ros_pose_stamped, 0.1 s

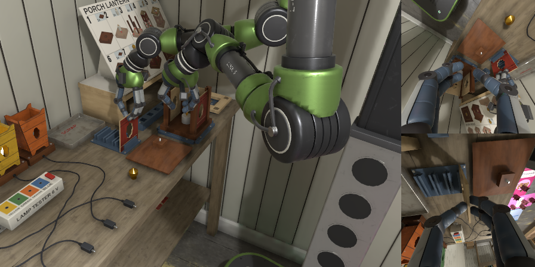R 559 90 124, -14 24 -96, -98 -17 10, 2, tips 0 -10 146, 12 9 147, -12 9 147. L 378 76 216, 21 -27 -94, 79 62 0, 17, tips 0 18 145, 12 -17 146, -12 -17 146. Base. Camera -115 742 668, 44 -71 -55, -83 -56 6
right_pose: {position: {x: 0.5588, y: 0.0903, z: 0.1241}, orientation: {x: -0.755, y: 0.641, z: 0.134, w: 0.046}}
right_gripper: {position: 0.0015}
right_thumb: {thumb_x: 0.0000, thumb_y: -0.0099, thumb_z: 0.1458}
right_index: {index_x: 0.0115, index_y: 0.0086, index_z: 0.1472}
right_middle: {middle_x: -0.0115, middle_y: 0.0088, middle_z: 0.1473}
left_pose: {position: {x: 0.3779, y: 0.0764, z: 0.2162}, orientation: {x: 0.432, y: 0.885, z: -0.075, w: 0.157}}
left_gripper: {position: 0.0175}
left_thumb: {thumb_x: 0.0000, thumb_y: 0.0177, thumb_z: 0.1454}
left_index: {index_x: 0.0115, index_y: -0.0167, index_z: 0.1463}
left_middle: {middle_x: -0.0115, middle_y: -0.0170, middle_z: 0.1464}
base: {forward: 0.0000, left: 0.0000, turn_left: 0.000}

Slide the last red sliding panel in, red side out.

right_pose: {position: {x: 0.5587, y: 0.0902, z: 0.1240}, orientation: {x: -0.754, y: 0.641, z: 0.134, w: 0.046}}
right_gripper: {position: 0.0000}
right_thumb: {thumb_x: 0.0000, thumb_y: 0.0046, thumb_z: 0.1377}
right_index: {index_x: 0.0115, index_y: -0.0033, index_z: 0.1412}
right_middle: {middle_x: -0.0115, middle_y: -0.0036, middle_z: 0.1413}
left_pose: {position: {x: 0.3778, y: 0.0763, z: 0.2162}, orientation: {x: 0.432, y: 0.885, z: -0.074, w: 0.157}}
left_gripper: {position: 0.0176}
left_thumb: {thumb_x: 0.0000, thumb_y: 0.0178, thumb_z: 0.1453}
left_index: {index_x: 0.0115, index_y: -0.0169, index_z: 0.1462}
left_middle: {middle_x: -0.0115, middle_y: -0.0171, middle_z: 0.1463}
base: {forward: -0.0001, left: -0.0001, turn_left: 0.000}
